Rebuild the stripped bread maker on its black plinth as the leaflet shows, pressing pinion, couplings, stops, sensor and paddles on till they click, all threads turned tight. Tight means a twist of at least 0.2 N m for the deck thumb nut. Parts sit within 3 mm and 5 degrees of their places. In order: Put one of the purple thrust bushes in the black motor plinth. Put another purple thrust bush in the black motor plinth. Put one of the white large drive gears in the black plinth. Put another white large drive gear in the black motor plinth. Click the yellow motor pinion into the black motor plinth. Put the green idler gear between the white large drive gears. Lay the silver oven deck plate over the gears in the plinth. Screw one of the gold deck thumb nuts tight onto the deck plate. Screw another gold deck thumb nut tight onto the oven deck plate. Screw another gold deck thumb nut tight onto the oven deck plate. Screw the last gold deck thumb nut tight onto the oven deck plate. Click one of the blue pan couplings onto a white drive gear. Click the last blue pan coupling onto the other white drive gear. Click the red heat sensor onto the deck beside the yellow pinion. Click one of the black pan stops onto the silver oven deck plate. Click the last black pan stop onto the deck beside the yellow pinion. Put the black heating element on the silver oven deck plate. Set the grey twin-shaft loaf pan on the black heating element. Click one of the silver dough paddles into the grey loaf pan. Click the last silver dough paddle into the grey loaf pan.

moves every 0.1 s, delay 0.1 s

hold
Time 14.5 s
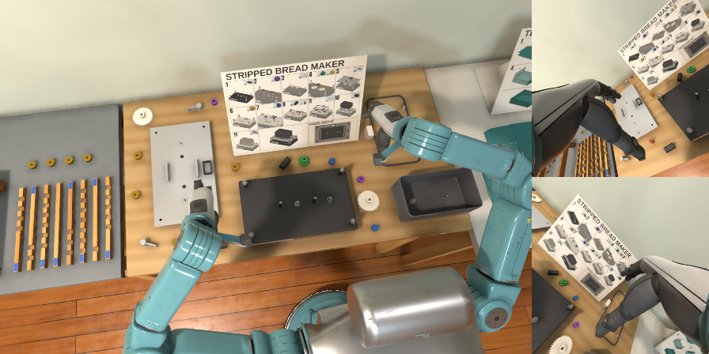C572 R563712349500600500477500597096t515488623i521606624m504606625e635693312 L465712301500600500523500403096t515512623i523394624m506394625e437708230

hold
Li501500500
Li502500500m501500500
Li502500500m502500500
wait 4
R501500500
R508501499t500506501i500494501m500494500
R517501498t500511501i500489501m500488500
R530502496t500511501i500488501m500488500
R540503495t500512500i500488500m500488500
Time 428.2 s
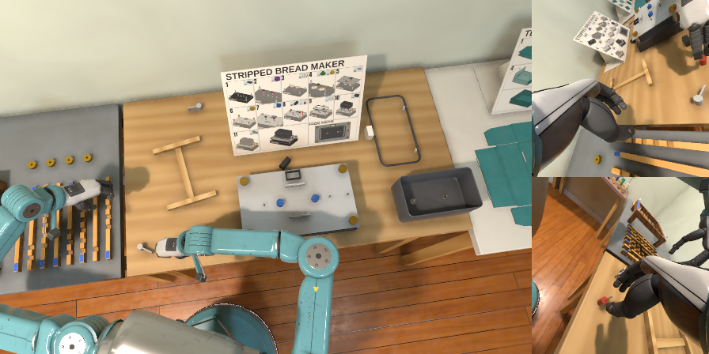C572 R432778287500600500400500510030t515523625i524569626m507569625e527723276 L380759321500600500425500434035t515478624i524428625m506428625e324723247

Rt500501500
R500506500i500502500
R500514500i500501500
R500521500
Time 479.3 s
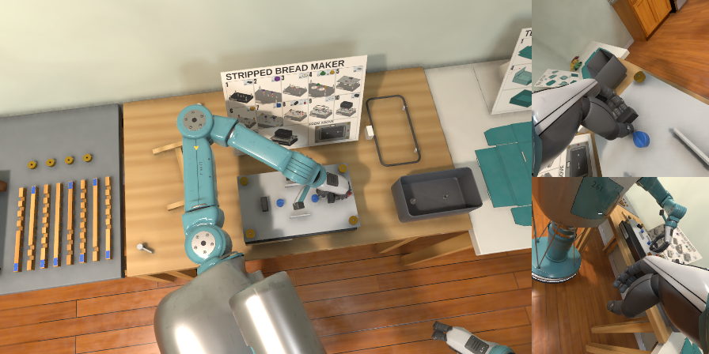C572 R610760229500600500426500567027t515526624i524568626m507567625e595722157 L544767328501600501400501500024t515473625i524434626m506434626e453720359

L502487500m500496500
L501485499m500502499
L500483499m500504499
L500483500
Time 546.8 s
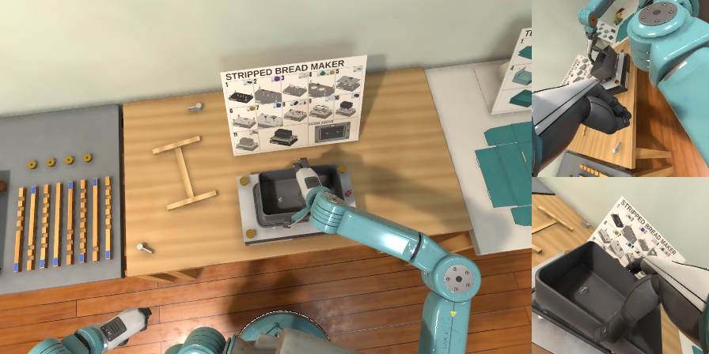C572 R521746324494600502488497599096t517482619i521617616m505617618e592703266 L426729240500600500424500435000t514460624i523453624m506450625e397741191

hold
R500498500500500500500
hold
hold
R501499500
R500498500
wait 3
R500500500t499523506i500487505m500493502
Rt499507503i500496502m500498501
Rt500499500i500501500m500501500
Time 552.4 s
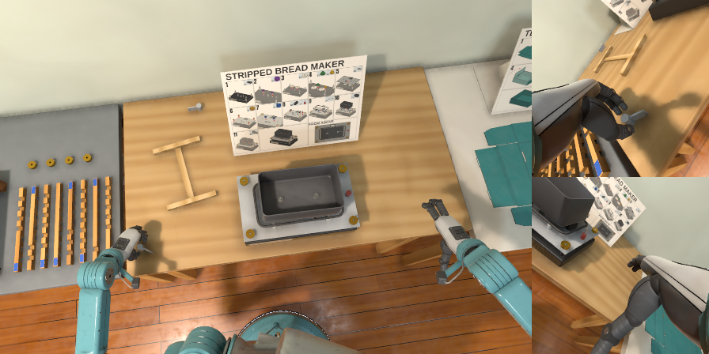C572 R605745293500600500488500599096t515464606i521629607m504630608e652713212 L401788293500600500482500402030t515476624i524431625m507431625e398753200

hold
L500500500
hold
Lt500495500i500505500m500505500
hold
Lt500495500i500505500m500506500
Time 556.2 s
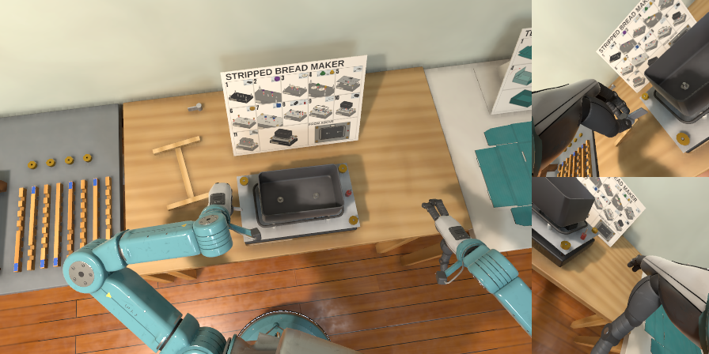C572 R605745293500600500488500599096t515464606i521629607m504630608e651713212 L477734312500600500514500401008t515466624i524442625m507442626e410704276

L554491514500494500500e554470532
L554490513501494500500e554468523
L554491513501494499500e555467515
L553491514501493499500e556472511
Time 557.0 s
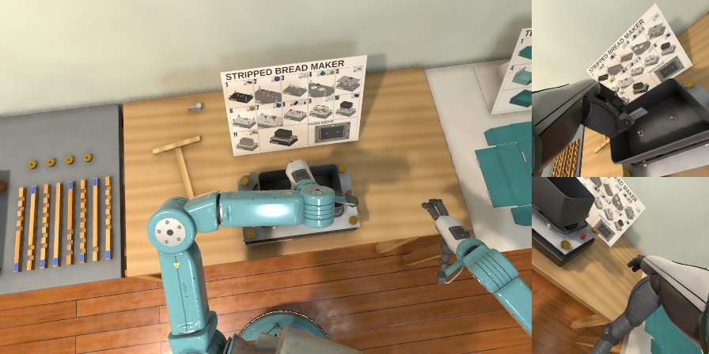C572 R605745293500600500488500599096t515464606i521629607m504630608e652713212 L523727323499600500533500406008t515466624i524442625m507442626e459682289

L535528509501496499500
L521543506
L509550503500499500500
L502544501t501479492i497510496m499512494
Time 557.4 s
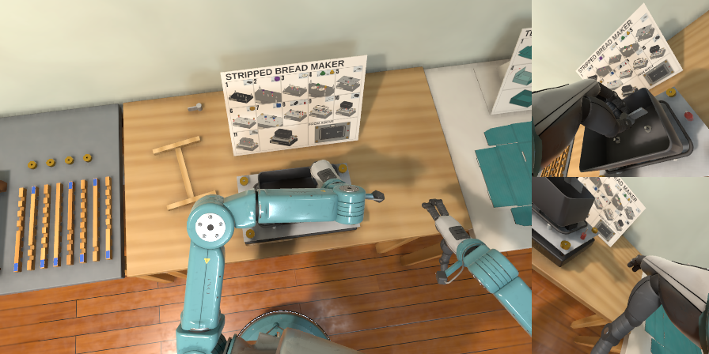C572 R605745293500600500488500599096t515464606i521629607m504630608e652713212 L533742326499600500537500407008t515466624i524442625m507442626e470689292

L499533500t500483494i498508497m499509495
L499519499
Le500500500
L500502500m499510496
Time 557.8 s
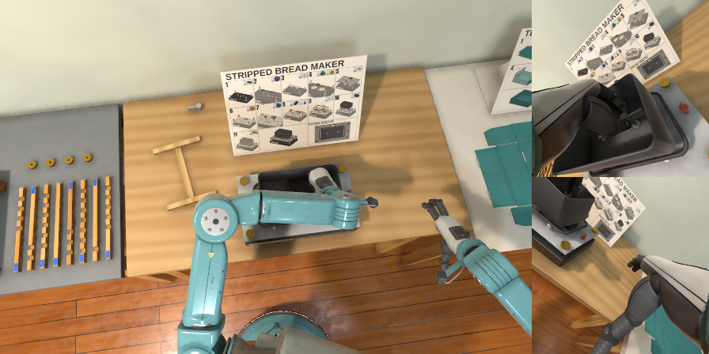C572 R605745293500600500488500599096t515464606i521629607m504630608e651713212 L533752326500600500537500407009t515466624i524442625m507442625e470693294

hold
hold
hold
hold
hold
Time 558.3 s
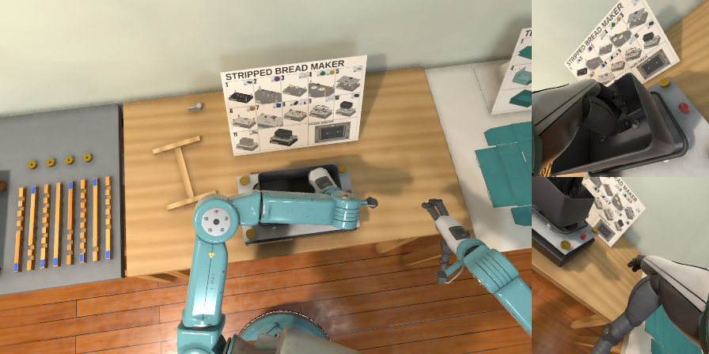C572 R605745293500600500488500599096t515464606i521629607m504630608e651712212 L533752326500600500537500407009t515466624i524442625m506442626e471693294

L500500499501500501500
L500502499503501504500
L500503499503501505500
L500505499
L500506500
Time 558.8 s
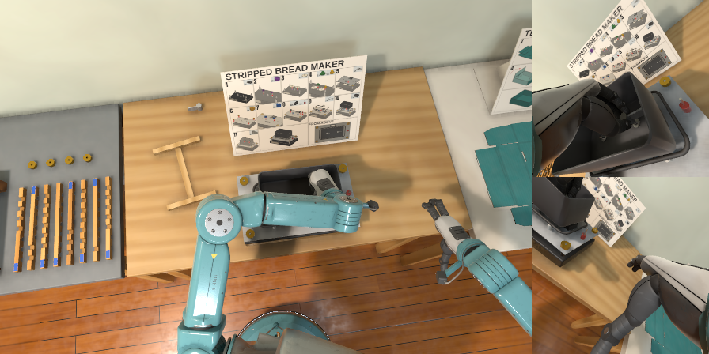C572 R605745292500600500488500599096t515464606i521629607m504630608e652712212 L533753326495600503536505407009t515466624i524442625m506442626e473693294

L500506500
L500505500
L500505500
L500506500
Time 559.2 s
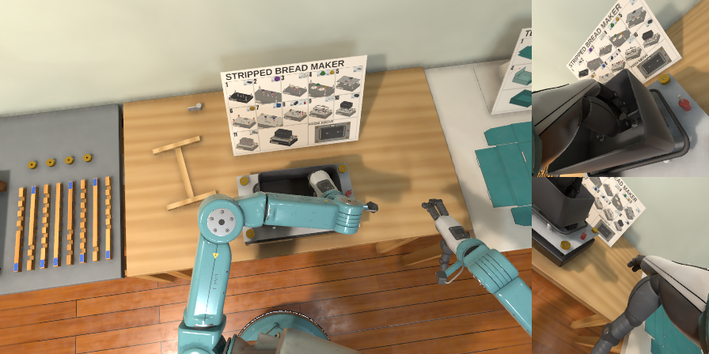C572 R605745293500600500488500599096t515464606i521629607m504630608e651712212 L533755326495600503536505407009t515466624i524442625m506442626e473694294

L500506500
L500504500
hold
hold
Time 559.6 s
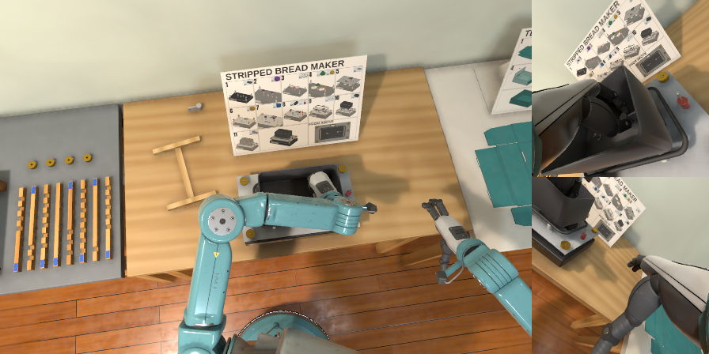C572 R605745293500600500488500599096t515464606i521629607m504630608e651712212 L533757326495600503536505407009t515466624i524442625m506442626e473695295

L500500500
hold
Lt502481493i497510496m499512494
L500502500t502478492i497511496m499513494
L500503500t502478491
L500504499
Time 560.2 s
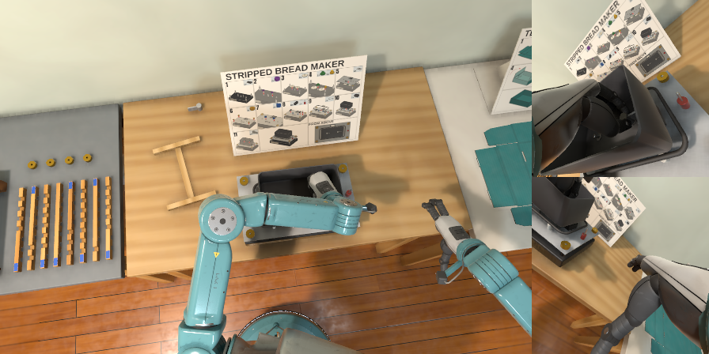C572 R605745292500600500488500599096t515464606i521629607m504630608e652712212 L533757326495600503536505407008t515466624i524442625m506442626e473695295

L500506499t502474490i497513495m499514493
Lt503472488i497515494m499516492
Lt504469486i497517493m500517491
hold
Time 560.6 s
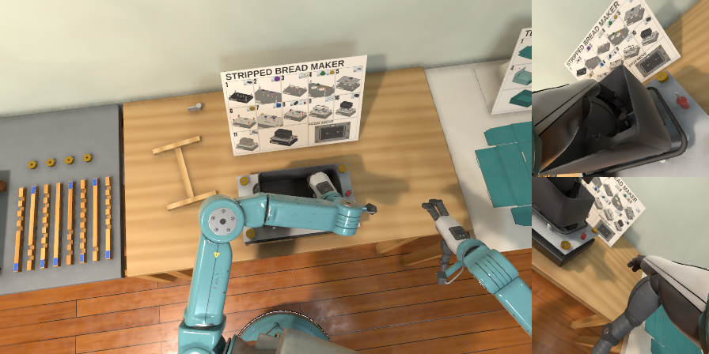C572 R605745292500600500488500599096t515464606i521629607m504630608e651712212 L533757326495600504536506407007t515465624i523442625m504443625e473696295

hold
Lt501468485
hold
hold
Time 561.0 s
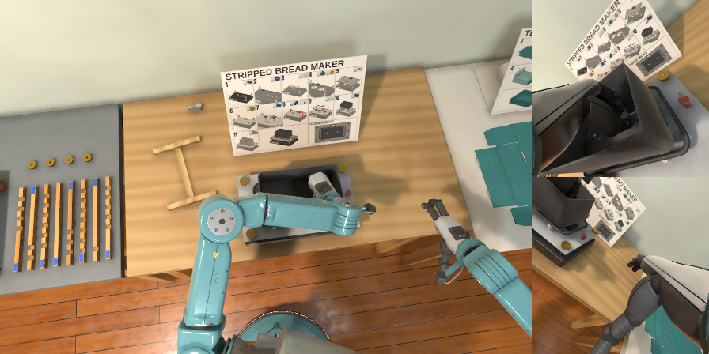C572 R605745292500600500488500599096t515464606i521629607m504630608e651712212 L532757326494600504537506407009t517466624i525442625m509443625e473696295

L502505500500499500500
R501500501 L502505500500498500500
L502505500499497500500
L502505500499497500500
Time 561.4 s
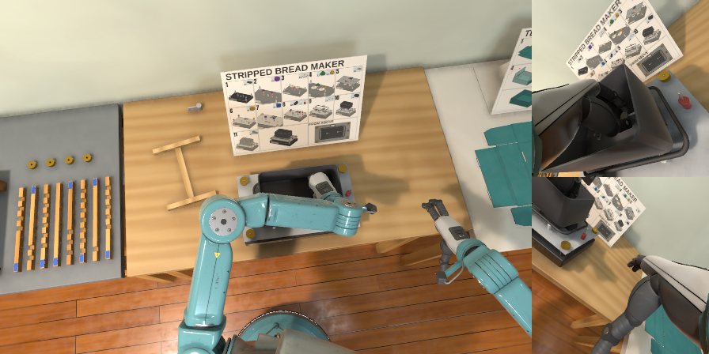C572 R605745292500600500488500599096t515464606i521629607m504630608e651712212 L532757326494600504539506408008t516466624i525442625m509443625e474696295

hold
hold
hold
L501505500500499499500
L501505500500497499500
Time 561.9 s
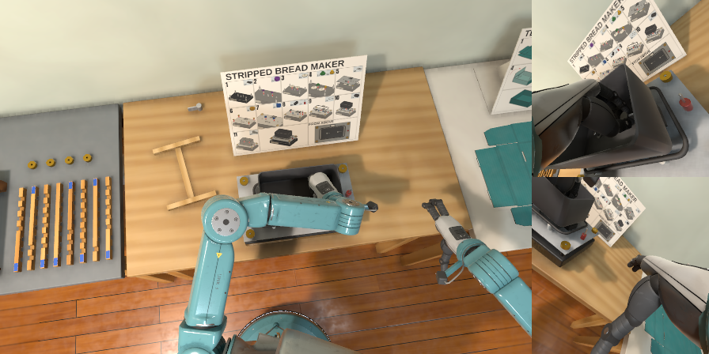C572 R605745292500600500488500599096t515464606i521629607m504630608e651712212 L533757326494600504541506409008t515466624i525442625m509442626e475696295

L502505500499497500500
L502505500499497500500t504468485
hold
hold
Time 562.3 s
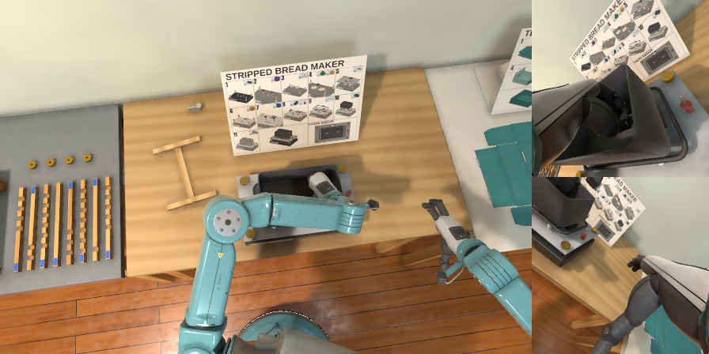C572 R605745292500600500488500599096t515464606i521629607m504630608e651712212 L533757326494600504546506411008t515466624i525443625m509442626e476696294

hold
L501506499
L501508499t506468485
L501511499
L502513499
L502515499t504467484i496515493
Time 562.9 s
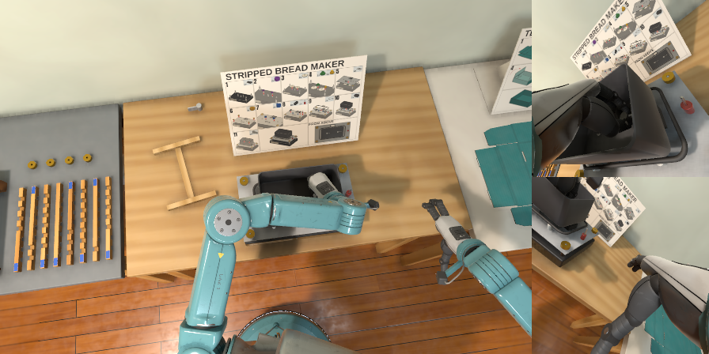C572 R605745292500600500488500599096t515464606i521629607m504630608e651712212 L532758326494600504546507411008t515466624i525443625m509442625e476697295

L502516499
L501501502500500500500
hold
hold
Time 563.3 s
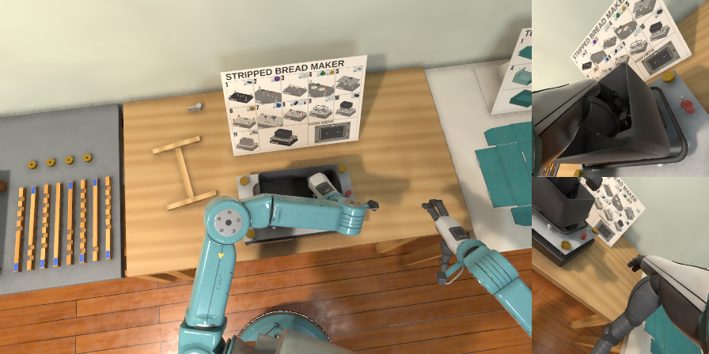C572 R605745293500600500488500599096t515464606i521629607m504630608e652713212 L532758326494600504546507411008t514466624i525443625m509442625e476697295

hold
hold
hold
L500500501500500500500
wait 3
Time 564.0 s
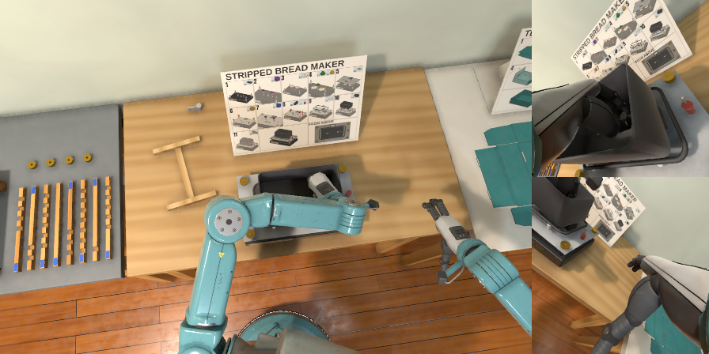C572 R605745293500600500488500599096t515464606i521629607m504630608e652712212 L532758326494600505546507412008t514466624i525443625m509442625e476697295

hold
L500500500
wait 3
Lt503478491i497510496m497511494
Lt501495498i499502499m499503499
Lt500501500i500499500m500499500
Lt500501500i500499500m501498500
Lt500501500i500498500m501498500
Lt500501500i500498500m501497500
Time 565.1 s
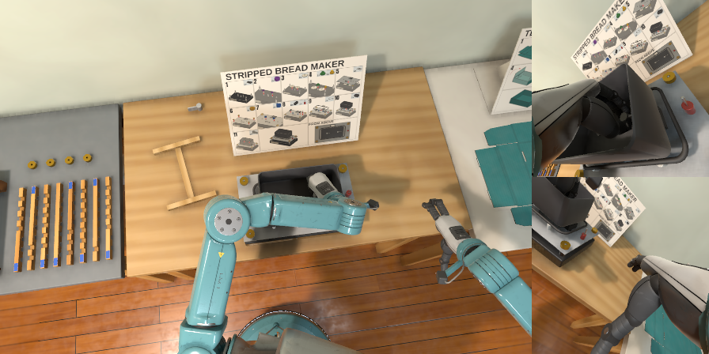C572 R605745293500600500488500599096t515464606i521629607m504630608e651712212 L532758326494600505546507412013t514469624i526441625m509440625e476697295

Lt500506500i500493500m500492500
Lt501507500i499492500m498491499
Lt501504500i499495500m498495500
Lt501501500m498499500
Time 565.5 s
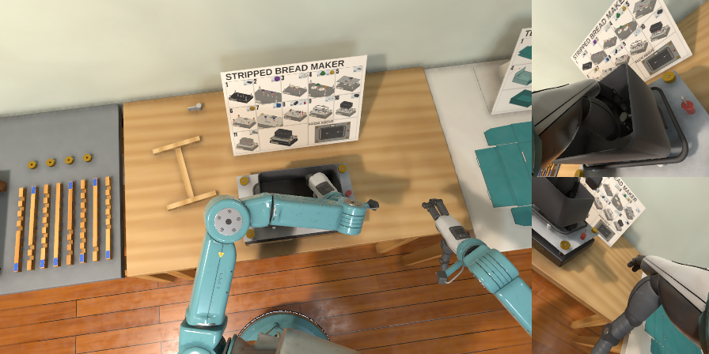C572 R605745293500600500488500599096t515464606i521629607m504630608e651712212 L532758326494600505546507412027t514475624i525433625m508432625e476697295

Lm498501500
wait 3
Rt500503504i500496504m500498502
Rt502510510i501490510m501492508
Rt500517514i502483514m502485513
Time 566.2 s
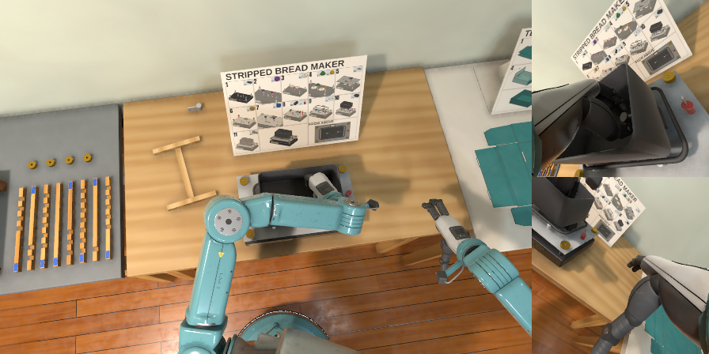C572 R605745293500600500488500599096t515467610i522626611m505628611e651712212 L532758326494600505546507412026t515474624i525433625m506433625e476697295

Rt500519512i502482512m502482513
Rt500515508i501485508m501484510
Rt500509504
Rm500495502
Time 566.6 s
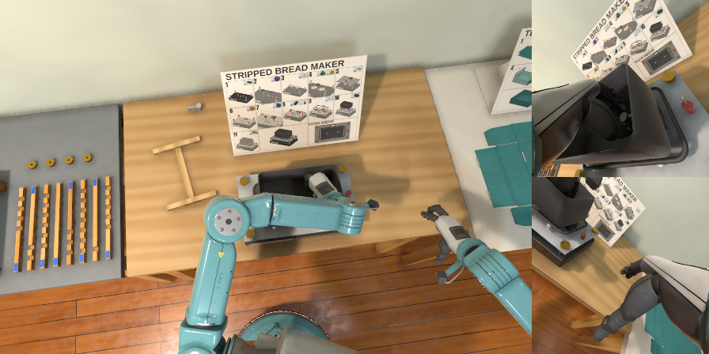C572 R605745293500600500488500599096t515486623i523607624m506608625e651712212 L532758326494600505546507412026t515474624i525433625m506433625e476697295

hold
R500499501500501500500t500504501i500496501m500495500 L500498500
R501497505500503500500t500509501i500491501m500490500 L500493501499500499500
R502493510500506500500t500513501i500488501m500487500 L498485501
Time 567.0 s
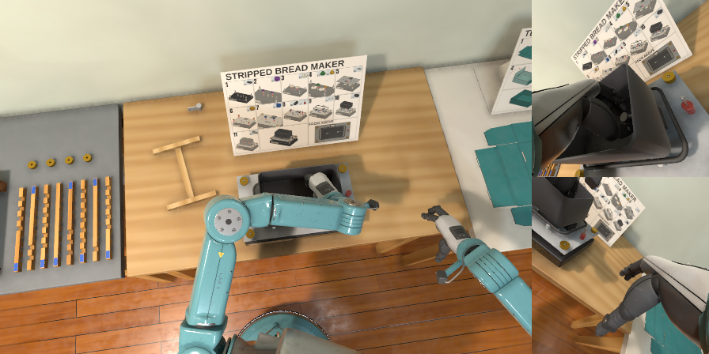C572 R605745293500600500490500600095t515492624i523601625m506602625e651712213 L532757326494600504546506411026t515474624i525433625m506433625e475696294

R503487517500510500500t500513500i500488500m500488500 L490476500499500498500
R504483521500513500500t500512500i500489500m500488500 L479471499
R504482523500514500500t500512500i500489500m500488500 L466473498499500499500
R504483522500513500500t500514500i501488500m500488500 L458478497499500499500e456488495
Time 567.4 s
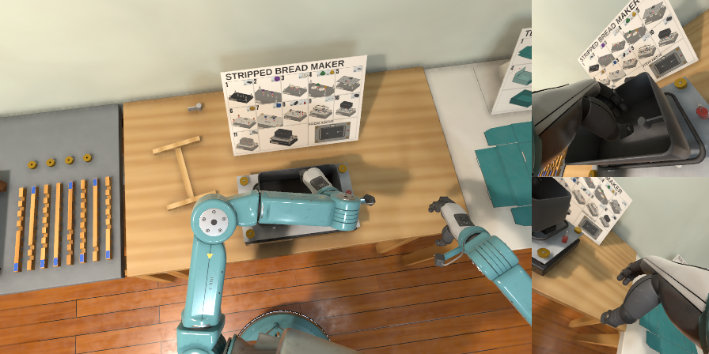C572 R607738301500600499507501600063t515508624i523586626m506586625e648708221 L524746325496600503546504411026t515474624i525433625m506433625e465691294

R504487517501510500500t500513500i501489500m500488500 L455480497499500499500e452489492
R502492510501507499500t500510500i500488500m500488500 L455480497499500499500e454490489
R501497504t500499500i500499500m500499500 L455480496
R500499502500501500500t500509498i499494499m500496499 L456480497499500499500e456492483
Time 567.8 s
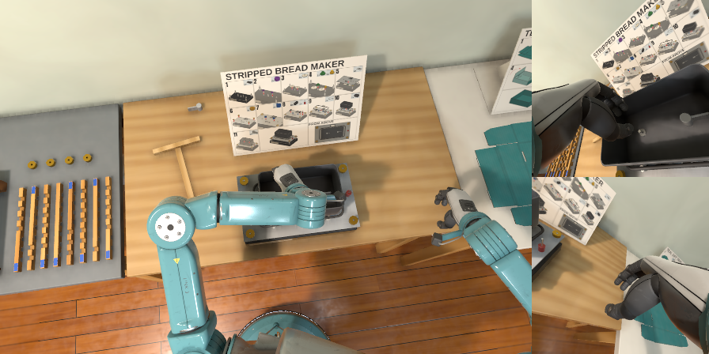C572 R608735306500600500518500598039t515520624i524573626m506573625e645706225 L505737324498600502546503411026t515474624i525433625m506433625e445687289

Rt500501500i500496500m500497500 L458482497498500499500e460491480
R500500500t500503500 L464484497e467494482
Rt500503500i500498500m500498500 L474488498499499499500
Rt501519496i499491498m500492498 L483493499499499499500
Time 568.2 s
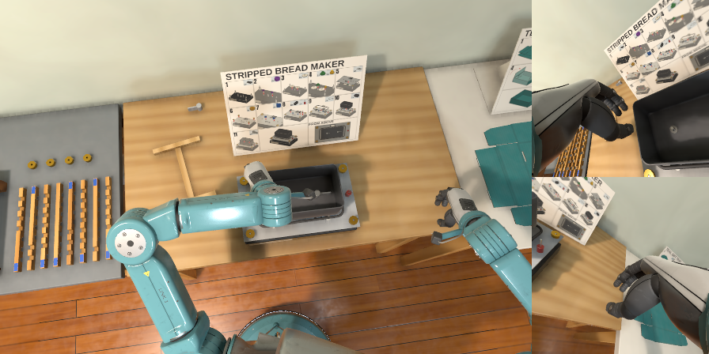C572 R608734307500600500518500598032t515523624i524570625m506570625e645706225 L490731323500600501546500411026t515474624i525433625m506433625e431685282

Rt500501500i500499500m500499500 L492497500
Ri500502501 L498499500
hold
Ri500502500
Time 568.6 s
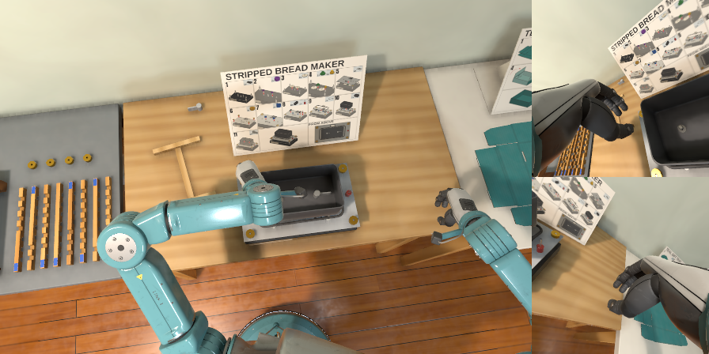C572 R608735307500600500518500598028t515526624i523569626m506569625e645706225 L488730323501600500546500411026t515474624i525433625m506433625e429686282

hold
B501501504
B505503512
B510505524
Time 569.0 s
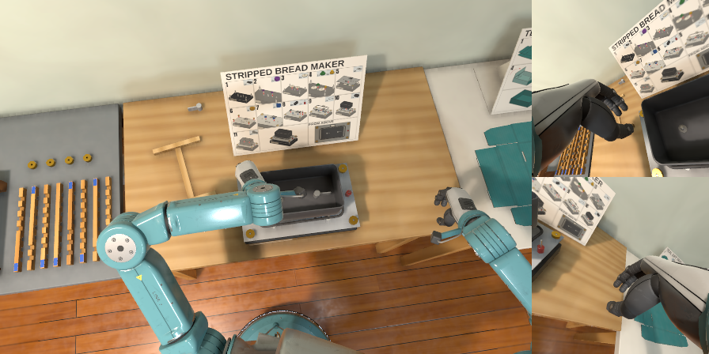C572 R606734309500600500517500599030t515524624i523569625m506569625e645706228 L486730323500600500548500412026t515474624i525433625m506433625e427685281

B514508535
B517511545
B520514554
B524516562
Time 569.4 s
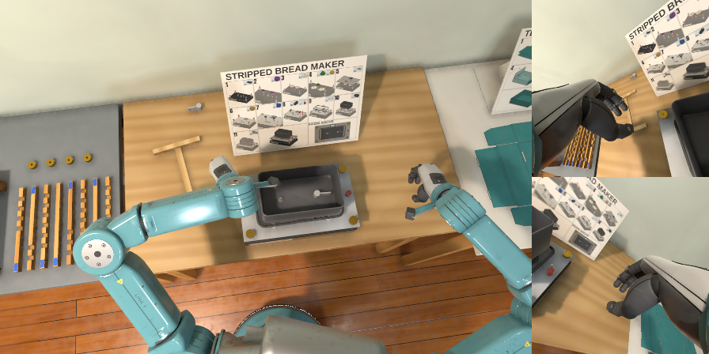C572 R586735328500600500503500600030t515524624i523569625m506569625e635706253 L465730326500600500559500419026t515474624i525433625m506433625e413686277

B526517568
B527518573
B528519576
B529520577
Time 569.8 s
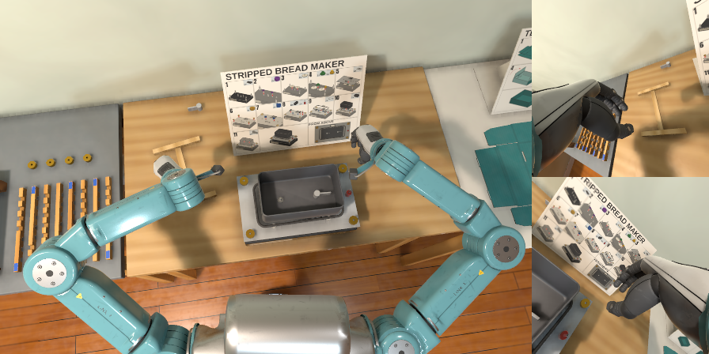C572 R548735354500600500481500598030t515524624i523569625m506569625e612706291 L431730326500600500575500434026t515474624i525433625m506433625e390686266

B529520577
B529519576
B527518572
B525516566
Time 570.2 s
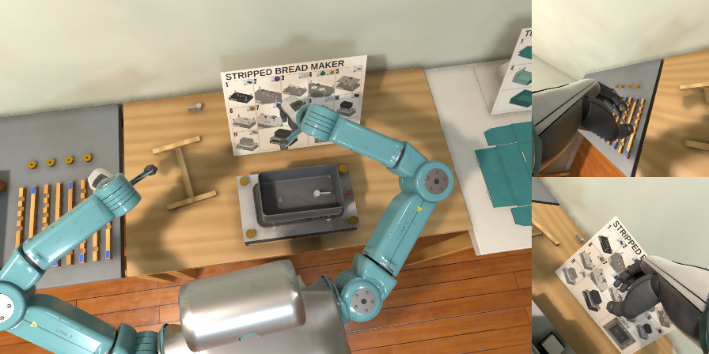C572 R503735371500600500459500591030t515524624i523569625m506569625e580706325 L395730317501600500588500453026t515474624i525433625m506433625e369686249

B522515560
B520513552
B516510543
B512507533
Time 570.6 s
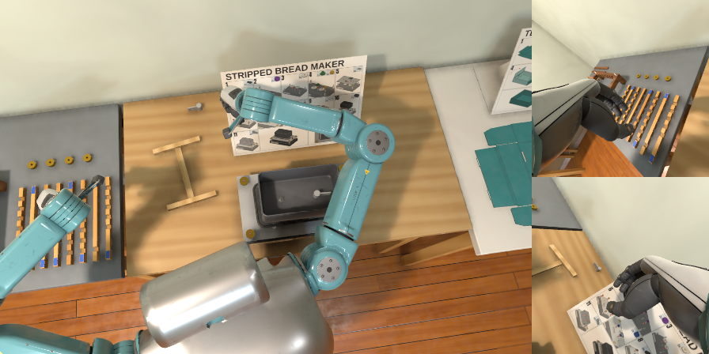C572 R469735377500600500445500584030t515524624i523569625m506569625e553706344 L371730306501600500595500468026t515474624i525433625m506433625e357686235

B508505522
B504503510
hold
hold
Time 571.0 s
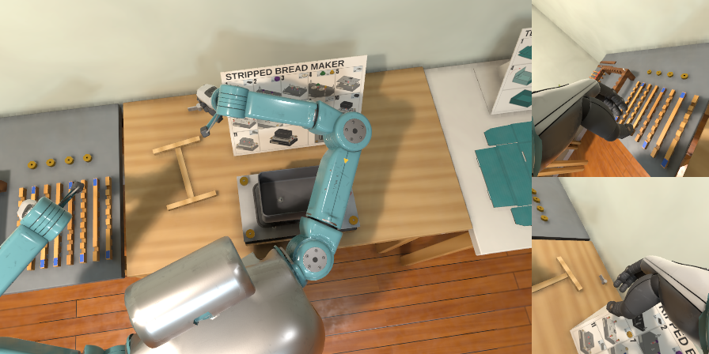C572 R461735377500600500442500581030t515524624i523569625m506569625e545706348 L366730302500600500596500472026t515474624i525433625m506433625e355686231

hold
hold
R497505504500503500500
R495510509500507500500
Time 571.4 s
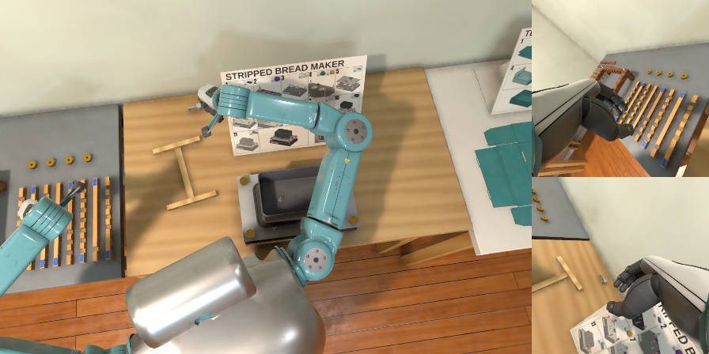C572 R461735377500600500443500582030t515524624i523569625m506569625e545706348 L366730302500600500596500472026t515474624i525433625m506433625e355685231

R491518516500511500500
R487523522500515500500
R484528525500518500500
R484529526501519500500
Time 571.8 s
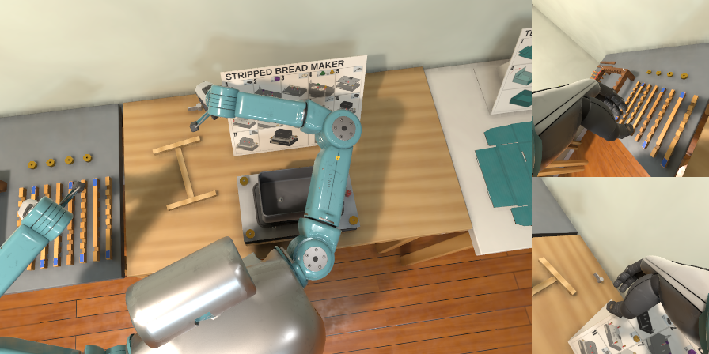C572 R456744386500600499461501592030t515524624i523569625m506569625e537708350 L366730302500600500596500472026t515474624i525433625m506433625e355685231

R484530527501519500500
R484530527501519500500
R484530527501520500500e463508503
R484530527501520500500e461509501
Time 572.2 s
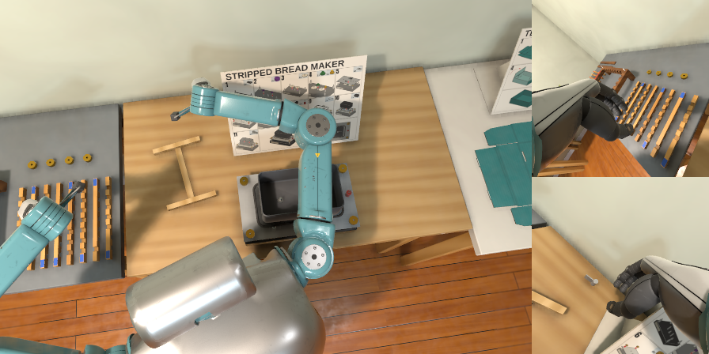C572 R449757397500600499488501599030t515524624i523569625m506569625e523712353 L366730302500600500596500472026t515474624i525433625m506433625e355685231

R484530527501519500500e459512499
R484530527500519500500
R484528526501519500500
R485527524501517500500
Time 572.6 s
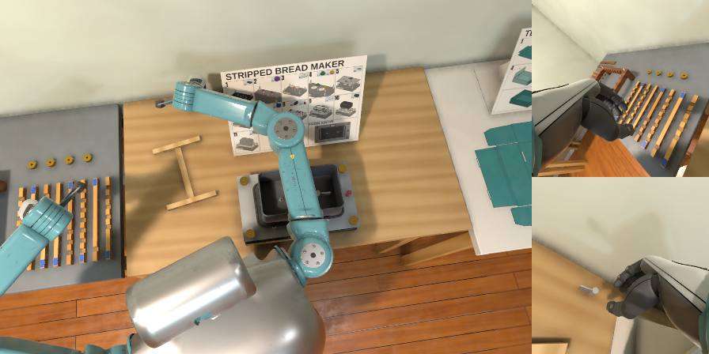C572 R442769409500600499516501599030t515524624i523569625m506569625e504718351 L366730302500600500596500472026t515474624i525433625m506433625e355686231

R490523516501512500500
R494519509501507500500
R498510504
hold
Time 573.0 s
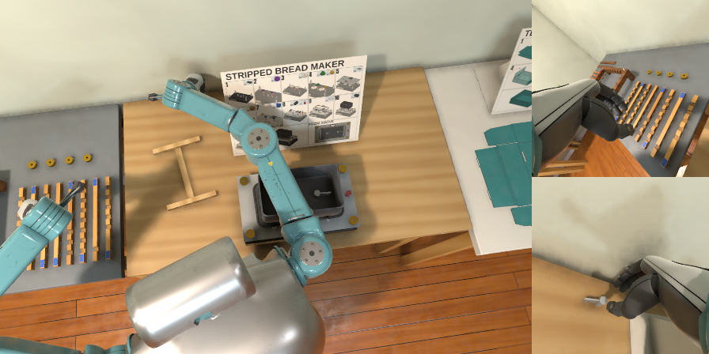C572 R440777413501600499528500596030t515524624i523569625m506569625e493724347 L366730302500600500596500472026t515474624i525433625m506433625e355686231

R500500500
hold
hold
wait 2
R500507500
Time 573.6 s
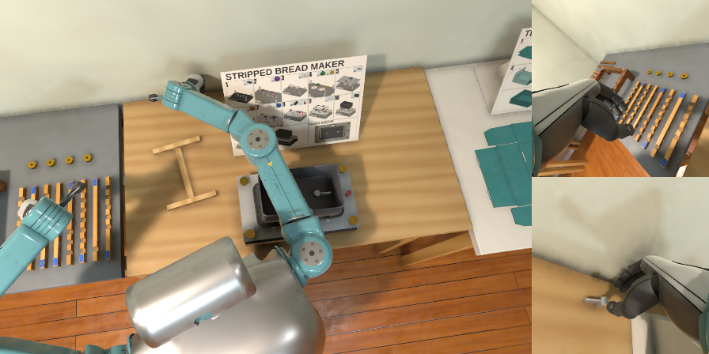C572 R440777413500600500528500596030t515524624i523569625m506569625e493724348 L366730302500600500596500472026t515474624i525433625m506433625e355686231

R500515500
R500522500500501501500
R500523500
R500518500
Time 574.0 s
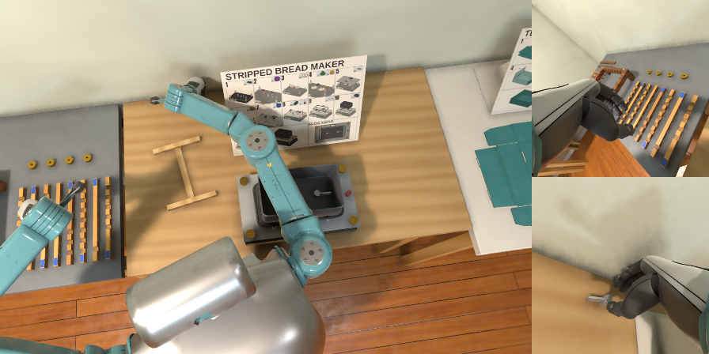C572 R440784413500600500529500596030t515524624i523569625m506569625e493728347 L366730302500600500596500472026t515474624i525433625m506433625e355686231

R500512500
hold
hold
hold
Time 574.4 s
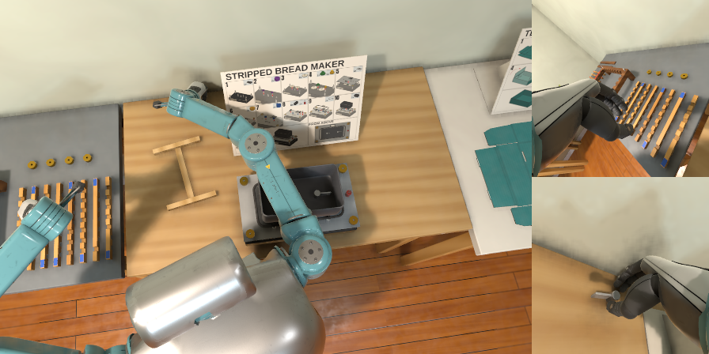C572 R440788413499600500529500596030t515524624i523569625m506569625e492730347 L366730302500600500596500472026t515474624i525433625m506433625e355686231

R500500500
Rt500502500i500498500m500498500
Rt500504500i500495500m500496500
Rt500504500m500496500
Rt500504500i500495500m500496500
Rt500503500i500495500m500496500
Rt500503500i500495500m500496500
